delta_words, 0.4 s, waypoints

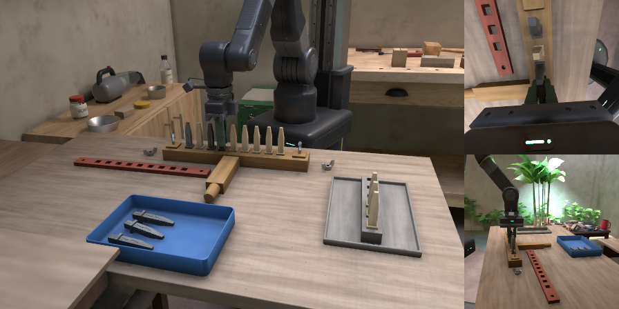R -44 407 988, 0 100 0, 27 0 96, 13. Base. Camera 469, -2 41 91, 100 4 0

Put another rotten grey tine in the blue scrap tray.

R left 2 up 85 near 13 tipleft 1 close 13 B500500500
